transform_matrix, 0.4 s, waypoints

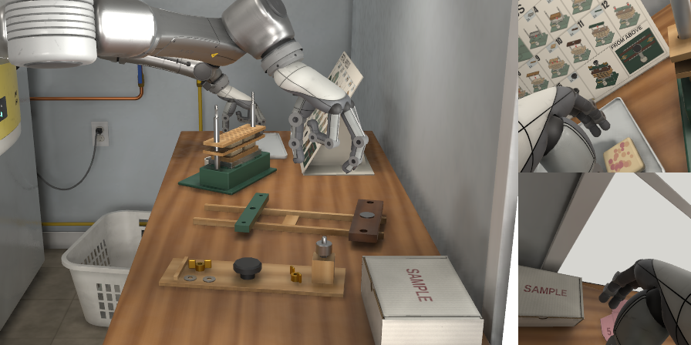R 703 -296 302, 0 0 -100, 86 -51 0, 66, tips 12 10 134, 26 92 136, 7 92 135, -11 44 71. L 558 728 62, 0 0 -100, -99 -10 0, 65, tips 12 -10 134, 25 -91 135, 7 -91 136, -11 -43 71. Base. Camera 602 -1417 639, 0 95 -31, 100 0 0
right matrix: 0.508 0.861 0.000 0.703 0.861 -0.508 -0.002 -0.296 -0.001 0.001 -1.000 0.302; gripper: 0.066; thumb: 0.012 0.010 0.134; index: 0.026 0.092 0.136; middle: 0.007 0.092 0.135; ring: -0.011 0.044 0.071
left matrix: 0.105 -0.994 -0.002 0.558 -0.994 -0.105 -0.001 0.728 0.001 0.002 -1.000 0.062; gripper: 0.065; thumb: 0.012 -0.010 0.134; index: 0.025 -0.091 0.135; middle: 0.007 -0.091 0.136; ring: -0.011 -0.043 0.071
base: 0.000 0.000 0.000

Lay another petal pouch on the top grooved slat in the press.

left matrix: 0.070 -0.998 -0.003 0.562 -0.998 -0.070 -0.002 0.730 0.002 0.003 -1.000 0.039; gripper: 0.049; thumb: 0.013 -0.024 0.133; index: 0.025 -0.085 0.135; middle: 0.006 -0.085 0.135; ring: -0.011 -0.044 0.069
